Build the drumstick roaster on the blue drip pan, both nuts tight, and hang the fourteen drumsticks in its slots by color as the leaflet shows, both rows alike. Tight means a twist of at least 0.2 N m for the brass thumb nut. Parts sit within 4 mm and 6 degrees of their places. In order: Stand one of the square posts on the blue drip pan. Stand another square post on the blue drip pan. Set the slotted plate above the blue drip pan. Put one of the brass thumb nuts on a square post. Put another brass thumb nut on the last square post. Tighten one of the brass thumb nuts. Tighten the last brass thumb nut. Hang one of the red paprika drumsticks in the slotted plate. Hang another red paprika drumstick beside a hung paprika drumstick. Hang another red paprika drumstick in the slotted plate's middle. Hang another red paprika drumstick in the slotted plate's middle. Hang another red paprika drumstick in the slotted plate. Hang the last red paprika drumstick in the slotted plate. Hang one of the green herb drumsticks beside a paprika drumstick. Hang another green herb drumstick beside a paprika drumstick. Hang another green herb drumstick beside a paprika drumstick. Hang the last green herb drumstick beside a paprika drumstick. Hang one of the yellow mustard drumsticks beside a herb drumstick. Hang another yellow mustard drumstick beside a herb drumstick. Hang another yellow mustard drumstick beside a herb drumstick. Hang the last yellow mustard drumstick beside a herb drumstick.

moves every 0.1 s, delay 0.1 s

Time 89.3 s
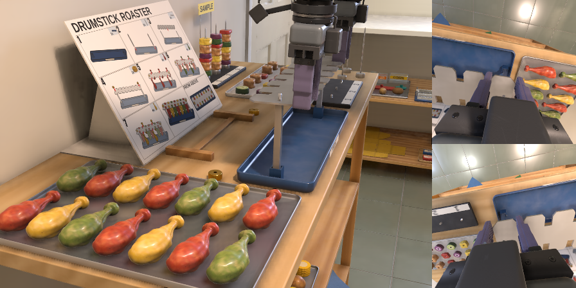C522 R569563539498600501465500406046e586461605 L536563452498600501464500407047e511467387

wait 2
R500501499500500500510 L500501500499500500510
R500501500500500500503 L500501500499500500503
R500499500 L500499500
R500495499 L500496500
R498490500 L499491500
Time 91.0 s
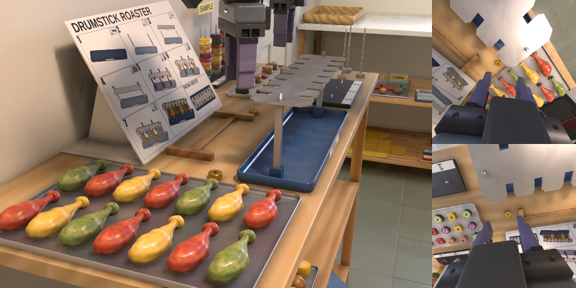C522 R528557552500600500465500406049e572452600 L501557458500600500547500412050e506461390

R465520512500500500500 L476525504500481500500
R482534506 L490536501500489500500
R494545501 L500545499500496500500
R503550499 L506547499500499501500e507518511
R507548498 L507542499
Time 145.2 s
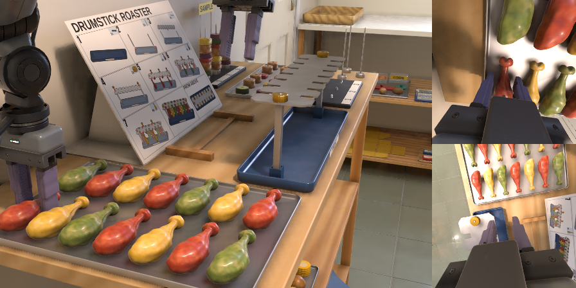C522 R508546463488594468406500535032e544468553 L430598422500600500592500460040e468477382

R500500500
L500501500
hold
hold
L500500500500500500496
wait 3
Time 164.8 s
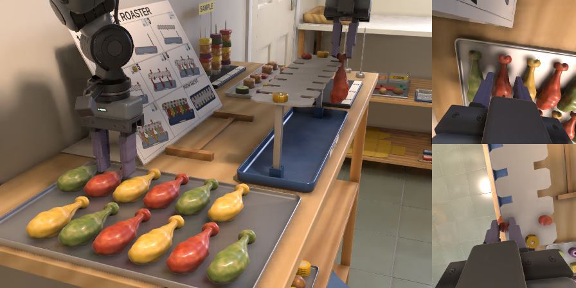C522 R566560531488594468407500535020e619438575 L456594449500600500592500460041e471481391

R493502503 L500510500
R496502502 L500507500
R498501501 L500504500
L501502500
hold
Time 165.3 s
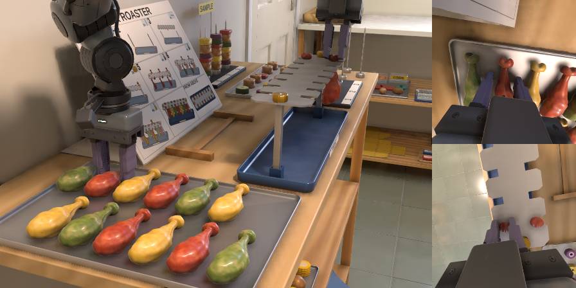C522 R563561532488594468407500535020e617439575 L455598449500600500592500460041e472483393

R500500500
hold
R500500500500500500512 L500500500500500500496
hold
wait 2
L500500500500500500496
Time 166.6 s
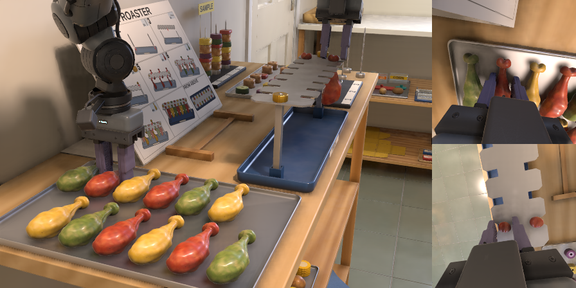C522 R563560532488594468406500535032e617439575 L456598449500600500592500460032e472482392

R496486495 L500482500501500500500
R491484488 L502476500503500499500e489489482
R482488475 L509476499508500497500e491489469
R473492465e470512507 L515479499514500494500e496492456
R469496458e458517507 L521483497520500491500e503495447
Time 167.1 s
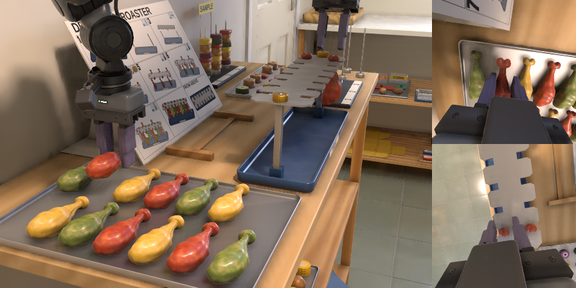C522 R556553521488594468407500536032e612440576 L460586449504599512592501460031e468478378

R467497457e452521505 L525485498525500490500e509497443
R468498455500500500500e448523501 L527485498526500490500
R466497455e445523497 L528484497527500490500
R467497456e442521492 L527483498527500490500
R467497456 L526483497527500490500
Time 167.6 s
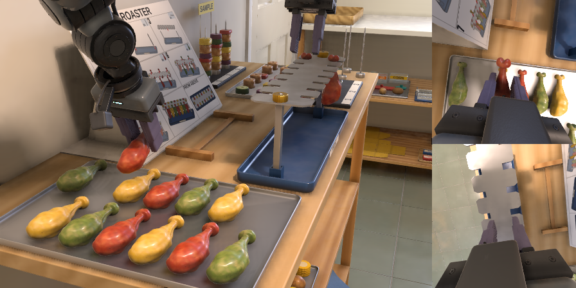C522 R539552499488594468407500536032e582452576 L473578448520583552592502461031e475476351

R466497456 L526483496527500490500
R467498455 L526482495527500490500
R467497455 L526482495527500490500
R467497456e447511468 L526481495526500491500
R467497457e450508465 L525481494526500491500
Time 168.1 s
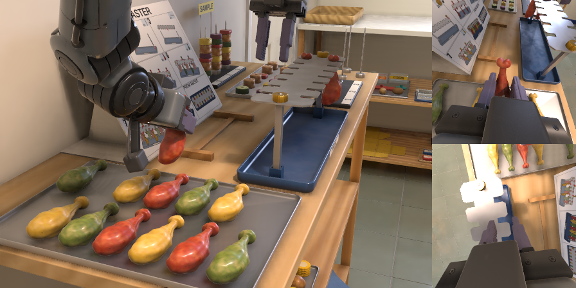C522 R520550474488594468407500536032e551462561 L487568446532542585592505462031e486479340

R467497457e456508463 L524482494526500490500
R469497458e461507462 L523483496524500491500
R473498462e468505464 L521485499519500493500
R480498468 L516490505513500495500
R487499475 L511495511507500497500
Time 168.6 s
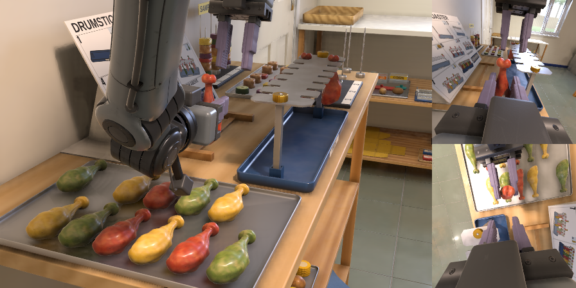C522 R504549451488594468407500536032e531465541 L500559444536498593593506464031e495487341

R492500484 L507498511
R495500491 L503500508
R498500495
hold
L500500500
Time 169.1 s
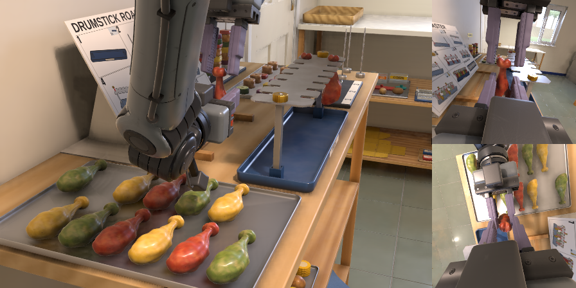C522 R501549444488594468407500536032e528466536 L502558448536494593593506465031e496489343

hold
R500500500500500500496
R499500500
R498500500
hold
R500500500500500500496
hold
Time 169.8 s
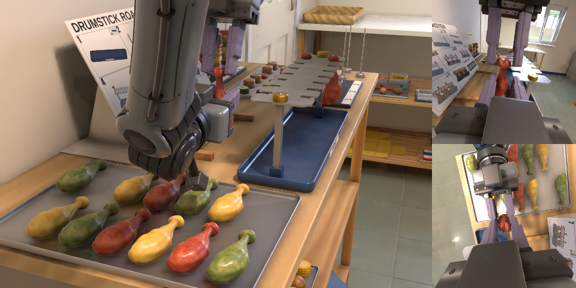C522 R500549444488594468407500536024e528466536 L502558448536494593593506465031e496489343

R500500500500500500496
hold
R500500500500500500496
hold
L501500500500500500496
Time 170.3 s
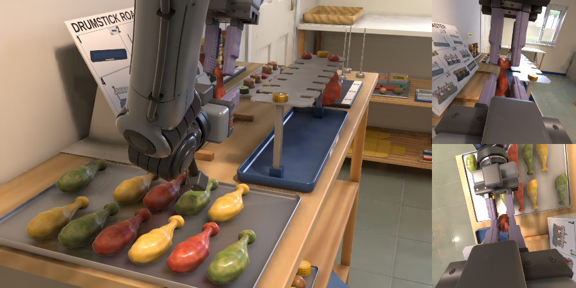C522 R500549444488594468407500536020e528466536 L502558448536494593593506465030e496489343

hold
L500500500500500500515
L500500500
hold
hold
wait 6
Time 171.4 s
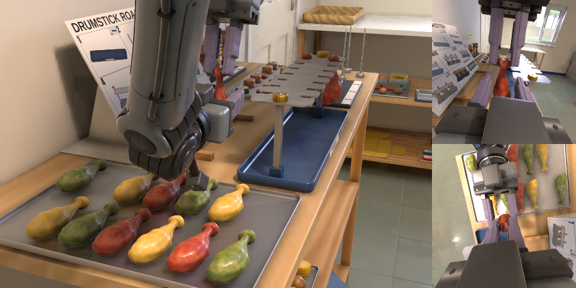C522 R500549444488594468407500536020e528466536 L502558448536494593593506465045e496489343

L500500499
R501500503 L498500495
R503500506 L496501489
R505503513 L493504482497500501500
R508506520 L492506476492500503500
R511510526 L494510473485500506500
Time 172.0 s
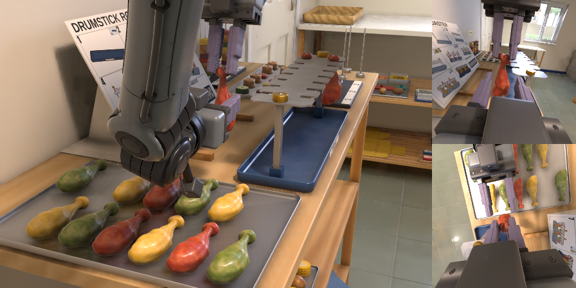C522 R503551451488594468407500536020e532466541 L500560439536504593593506464045e495485339

R513512532e522498527 L496515473478500508500
R514510537e525494530 L497517474473500510500
R514507541e528493531 L497518474470500511500
R516506542e531492530 L497518472470500511500
R516506542e532490528 L498517471470500511500
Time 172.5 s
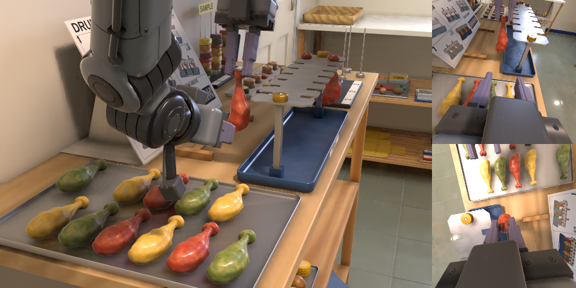C522 R511556473488594468407500536020e547464558 L498570423529557576592504462045e490469327

R516505541 L497517471470500512500
R516505541 L496517470469500512500
R516505542 L496516469469500511500
R515504541 L495515469470500511500
R516504535 L495515469470500511500
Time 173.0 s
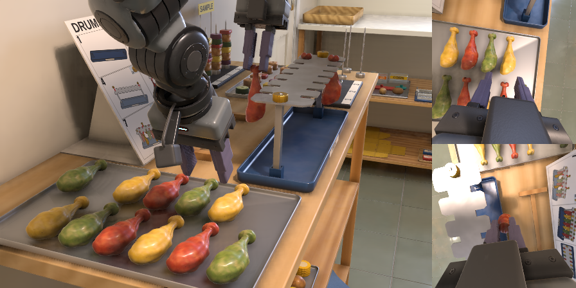C522 R520558496488594468407500536020e566458570 L496578406512594531592501461045e488464325

R516504528e525489511 L496515471471499511500e491515518
R517503518 L496518478478499509500
R515501510 L497521485485500506500
R512501504 L500520491491500503500
R507501502 L500515497
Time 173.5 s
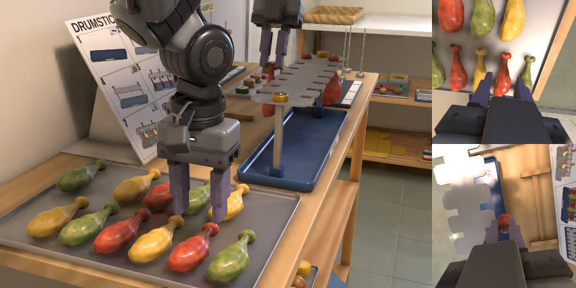C522 R528560503488594468407500536020e577454574 L495588397500600500592500461045e485472334

L499508499
R501500500
hold
hold
hold
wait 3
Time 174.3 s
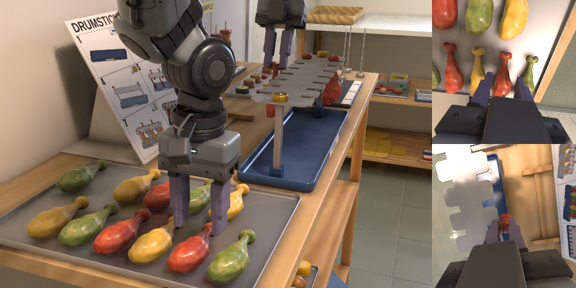C522 R528560503488594468407500536020e578454574 L494590397500600500592500461045e486473335

hold
R501499500 L500502501500500500496
R502499499 L500504501
R506499498 L500507501500501500500
R509500497 L500509501
R511500496 L501511502
R512500495 L500511501
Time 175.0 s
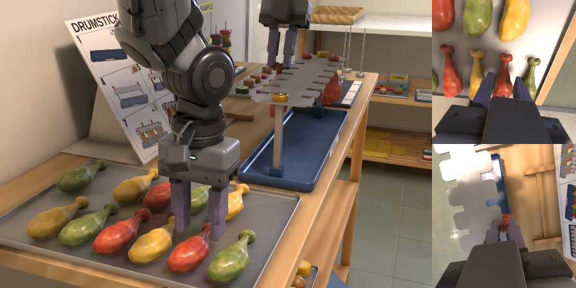C522 R532559502488594468407500536020e580454575 L494594397500600500592500460041e486476337

R510501496 L500510500
R507503498 L500509499
R504503499 L500507500
L500505501
R501500500
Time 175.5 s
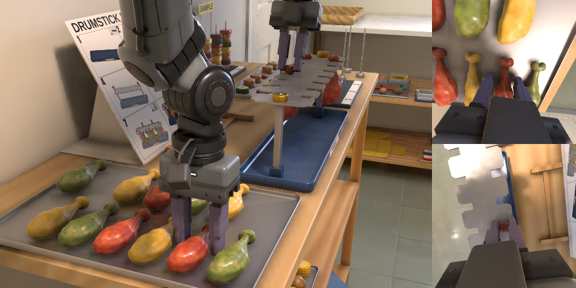C522 R535561501488594468407500536020e582455575 L494598397500600500592500460041e487478338

hold
L500500499
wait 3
R500500500500500500512 L500500500500500500496
hold
hold
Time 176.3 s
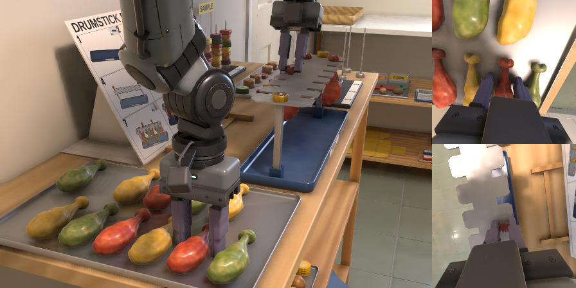C522 R536561501488594468407500536020e582455575 L494598397500600500592500460037e487478338

hold
L500500500500500500496
hold
L500500500500500500496
hold
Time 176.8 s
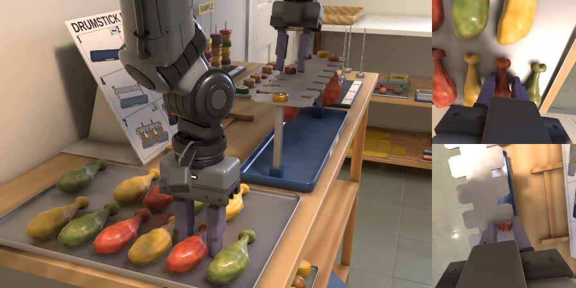C522 R536561501488594468407500536032e582455575 L494598397500600500592500460032e487478338

hold
L500500500500500500496
R500498500 L500497500
R500495500 L500492500
R499490499 L500484501
R499486497 L502476503502500499500
R498485488 L506474506508500497500
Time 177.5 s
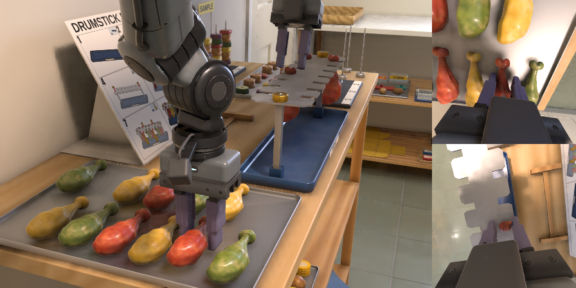C522 R535556500488594468407500536032e582453575 L495592398501600502592500460031e486475335

R497489477e482503497 L511477512515500494500
R496493467e473509493 L516481517521500491500
R495495461e467515488 L519482522526500490500
R495496457e463518483 L520482523529500490500
R495497456e462518480 L520482523530500489500
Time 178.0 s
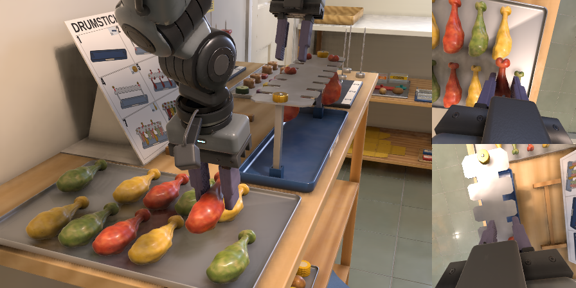C522 R533552482488594468407500536032e567459570 L504580408516590541592502461031e490465325

R494496457e462518476 L520482523529500489500
R494497458e462518473 L520481522529500489500
R495497458e462517470 L520480521529500489500
R495496457e464515466 L520479520529500490500
R494496457e466514463 L520479521529500489500
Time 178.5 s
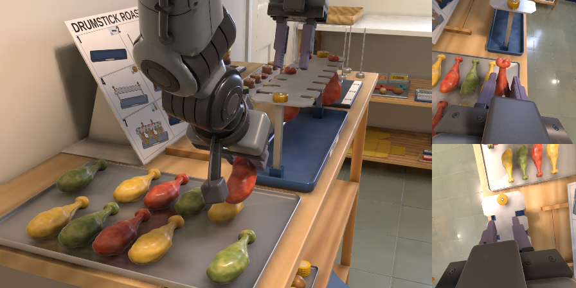C522 R530550457488594468407500536032e546469554 L515569420531550581592504462031e494468323

R494497458e469513461 L520480519529500489500
R495497461e473511463 L519480518528500490500
R495497466 L517481518525500490500
R494499472 L514485519520500492500
R494500479 L512490519513500495500
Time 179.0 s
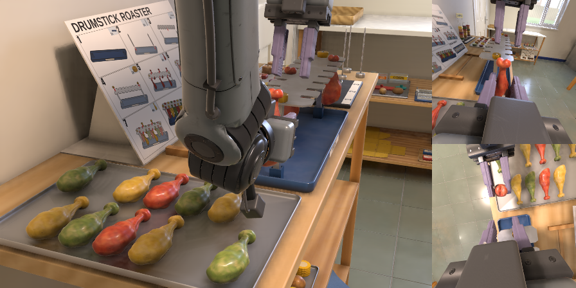C522 R527549437488594468407500536032e533475534 L524559430536500593593505464031e501483331

R494499485 L509495516506500498500
R496499490 L505498511
R498500494 L502500506500500500500
L501500503
L501500501
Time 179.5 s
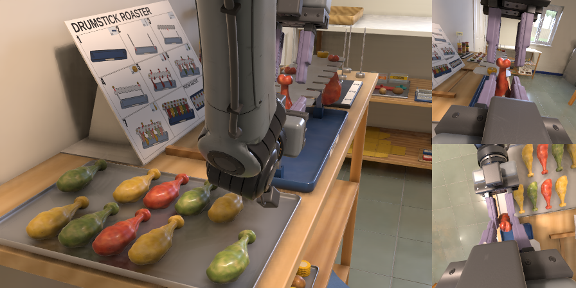C522 R525549432488594468407500536032e530476529 L527558436536494593593505465031e503486334

hold
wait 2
R499500501500500500496
R499500502
hold
R500500500500500500496
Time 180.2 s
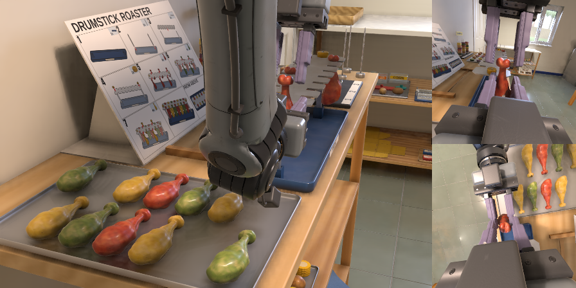C522 R525549433488594468407500536028e531476530 L527558436536494593593505465031e503486334

R500501500500500500496
R500501500500500500496
R500500500500500500496
R500499500500500500496 L500500500500500500506
hold
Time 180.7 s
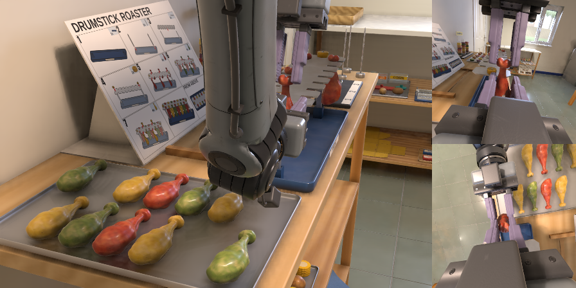C522 R525549433488594468407500536020e531476530 L527558436536494593593506465030e503486334

L500500500
R500500500500500500496
L500500500500500500514
hold
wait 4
L500500499
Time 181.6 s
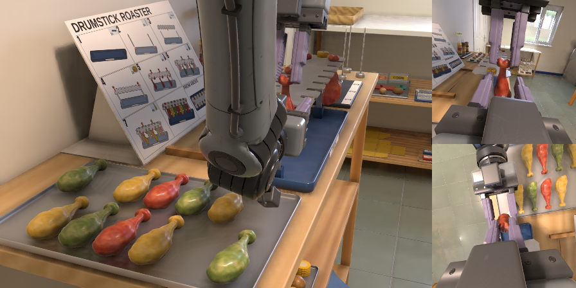C522 R525549433488594468407500536020e531476530 L527558436536494593593506465045e503486334

R501500503 L498500495
R503500506 L495501490
R510501510 L490504486497500501500
R519504514 L486506485492500503500
R530507514e515505516 L480510492484500506500
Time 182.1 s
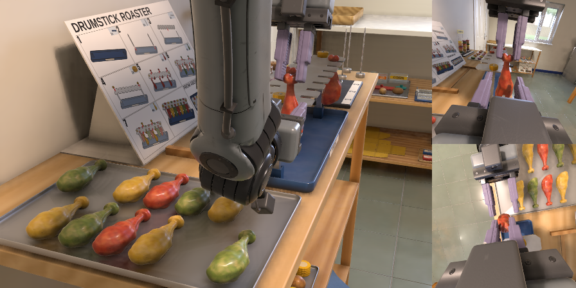C522 R531550438488594468407500536020e534476534 L522560430536504593593505464045e501483331

R537509514e519507517 L476515502477500509500
R535510521e525504525 L473518508473500510500
R531509529e530498534 L473518509471500511500
R525507538e536490542 L472518510470500511500e479486505
R520505544e542482546 L471518509469500511500
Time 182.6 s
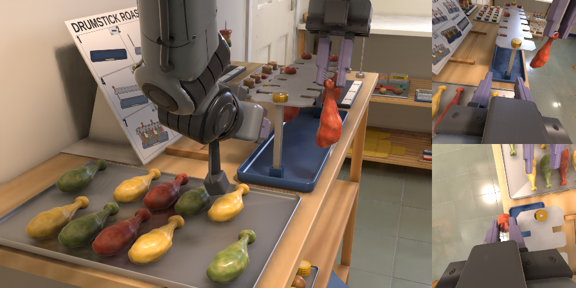C522 R547555451488594468407500536020e549476550 L509569434531552580592504462045e490473330

R518505547e546477545 L470517508469500512500
R517506546e551476540 L471517506469500512500
R517505546e563478534 L470516506470500512500
R517505546e565477528 L470515507470500512500
R514505543e558478519 L471515506470500511500
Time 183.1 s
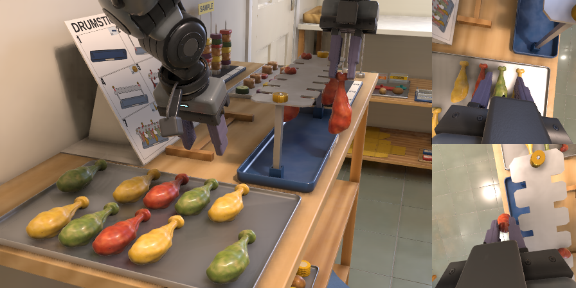C522 R558558479488594468407500536020e580463571 L491579438512594531592501461045e479476346

R509504537e546480512 L471514505471500511500
R502503529 L476517504477500509500
R496502521 L484521503484500506500
R494502513 L493520500490500503500
R496501507 L498514500
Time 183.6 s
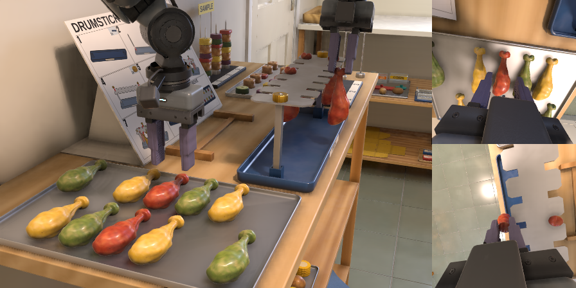C522 R558559492488594468407500536020e594455575 L481587439500600501592500460045e474484372

R498500503 L500508499
hold
hold
hold
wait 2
R499500500 L500502500500500500496
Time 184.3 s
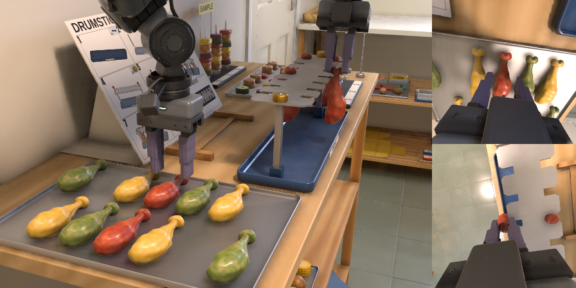C522 R557559492488594468407500536020e594455575 L481589439500600500592500460045e475485373

R498501501 L500504500
R494501502 L501507501
R491501503 L500510501
R489500504 L500511500
R488500504 L500511500
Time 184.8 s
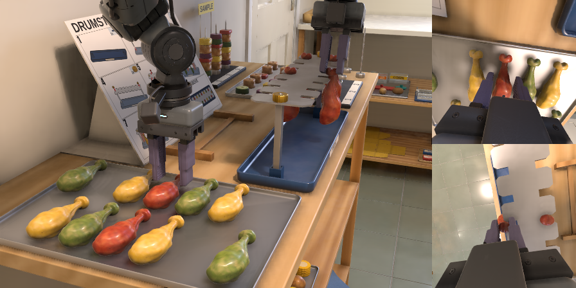C522 R553560494488594468407500536020e592455575 L481594439500600500592500460041e476486374

R490502504 L500510501
R493503503 L500509501
R496502502 L500507500
R498501501 L500505499
hold
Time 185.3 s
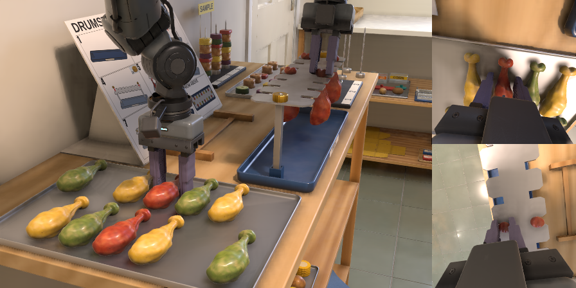C522 R550561495488594468407500536020e590456575 L481598439500600500592500460041e477488376

hold
R500500500
hold
R500500500500500500512 L500500500500500500496
hold
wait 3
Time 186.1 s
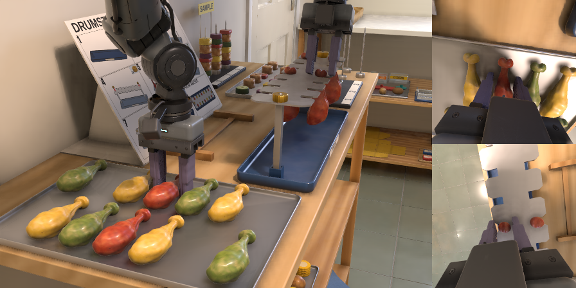C522 R550561495488594468407500536032e589456575 L481598439500600500592500460038e477488376

L500500500500500500496
hold
L500500500500500500496
hold
hold
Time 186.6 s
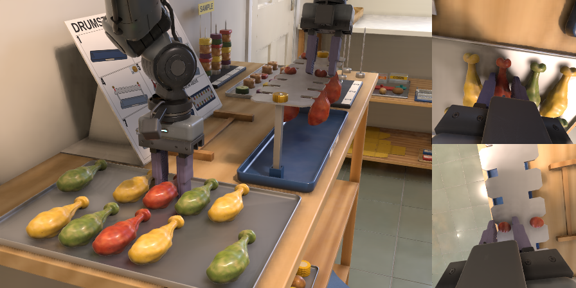C522 R550561495488594468407500536032e589456575 L481598439500600500592500460032e477488376

L500499500500500500496
R500497500 L500495500
R500492500 L500488500
R497487498 L500480500502500500500
R494485494 L502475501505500498500
R487487487 L505476501511500495500
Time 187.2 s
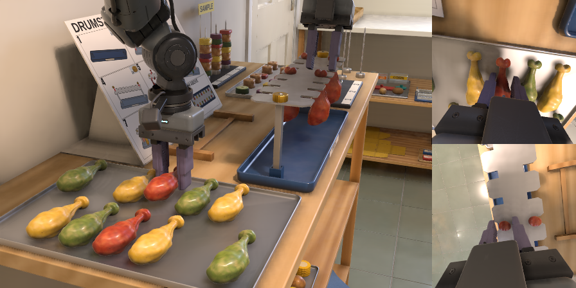C522 R549557495488594468407500536032e589454576 L482592439501600502592500460031e475485370

R479490480e466506496 L509479503518500493500
R472494473e454510491 L511481502523500491500
R469496471e451513486 L513483503527500489500
R468497470e451512482 L513483504530500489500
R468497470 L513482504530500489500
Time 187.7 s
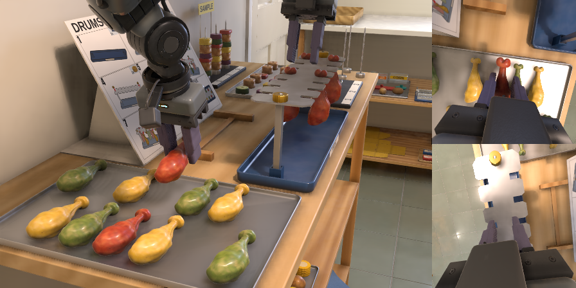C522 R535552482488594468407500536032e566460569 L487581441516590541592501461031e480478347

R467496470 L512480504530500489500
R467496470 L511480503529500489500
R468496470 L512480501529500489500e512501487
R468496470 L512479501530500489500e512506493
R468496470 L511479500529500490500e514512498
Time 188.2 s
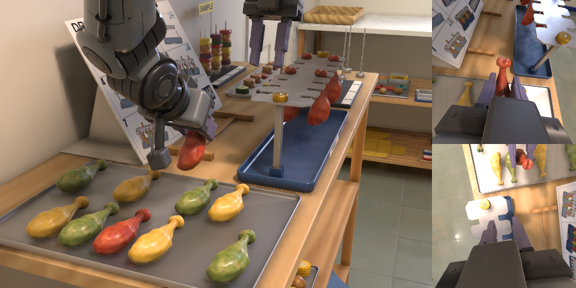C522 R517550464488594468407500536032e543464555 L494570443531550581592504462031e487477337

R468497471 L512480500529500490500e515516504
R473498473 L511481501527499490500
R478497475 L511483503523500491500
R486499479e483499480 L510488507516500494500
R491499483 L508493512509500496500
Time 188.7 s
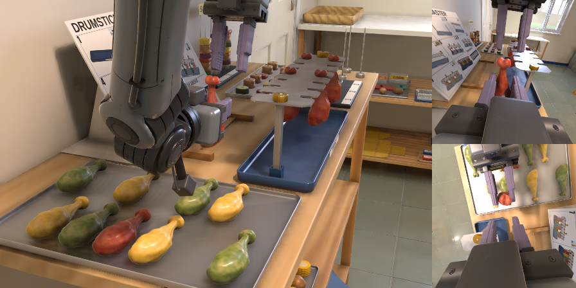C522 R503549449488594468407501536032e529465540 L500559443536500593593506464031e495487341

R494499488 L506497511504500498500
R497500492 L504499509
hold
R500500499
hold
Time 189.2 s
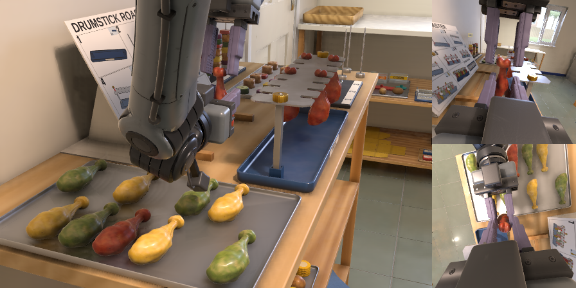C522 R500549444488594468407500536032e527465536 L503558448535494593593506465031e496489343

hold
R500500499500500500496
hold
hold
hold
hold
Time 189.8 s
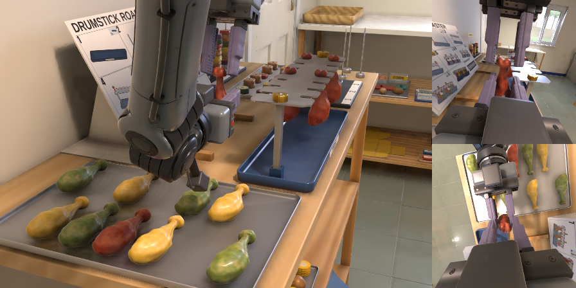C522 R500549444488594468407500536028e527465536 L503558448535494593593506465031e496489343

R500500500500500500496
hold
R500500500500500500496
hold
R500500500500500500496
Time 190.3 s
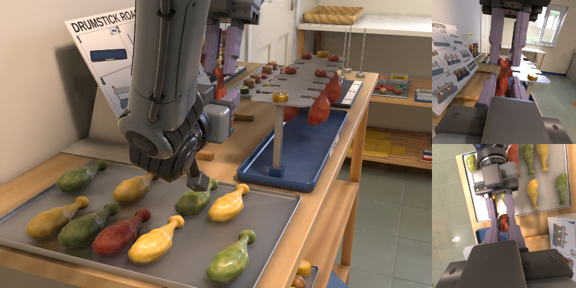C522 R500549444488594468407500536020e527465536 L502558448535494593593506465030e496489343

L500500500500500500496
L500500500500500500514
hold
hold
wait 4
R500500501 L498500495
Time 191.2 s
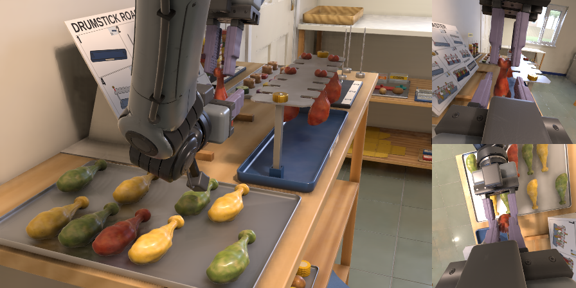C522 R500549444488594468407500536020e527465536 L502558448535494593593506465045e496489343

R501500503 L495501489
R503499506 L491504482497500501500
R504500509 L489506478492500503500
R504502511 L485510477484500506500
R505504512 L482515478478500509500
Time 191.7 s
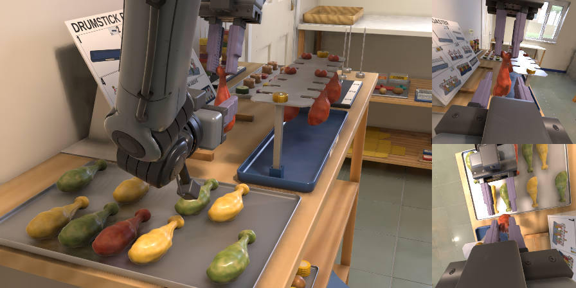C522 R502549447488594468407500536020e529465540 L498560439535504593593505464045e493482337

R505508515 L482517479473500510500
R507512518 L482518480471500511500
R508513519 L480518479470501512500
R508512520 L480517478470501511500
R508511520 L479517477470500511500
